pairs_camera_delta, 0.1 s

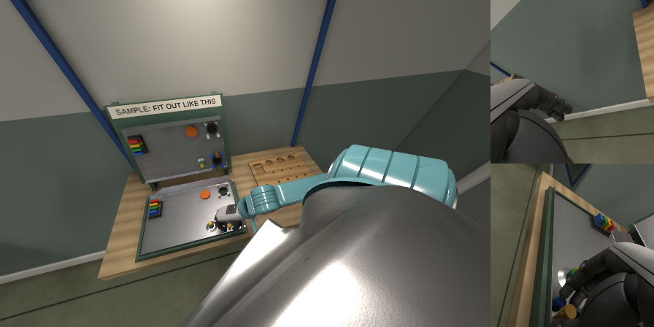R -58 226 584, -3 70 72, -97 -18 14, 24, tips 14 28 124, 23 66 126, 6 66 126. L -447 334 204, 0 69 72, 76 46 -45, 96, tips 15 12 123, 21 -106 124, 4 -106 125. Base. Head -50 46. Camera 633, 0 -69 -72

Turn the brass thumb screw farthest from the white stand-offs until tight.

R: position x=+1 y=-1 z=+1 rotation rx=+0.5 ry=-16.0 rz=-16.6 grip=+1 thumb thumb_x=+0 thumb_y=+0 thumb_z=+0 index index_x=+0 index_y=+0 index_z=+0 middle middle_x=+0 middle_y=+0 middle_z=+0 | L: position x=-1 y=+0 z=+0 | base forward=+0 left=+0 turn_left=+0.0
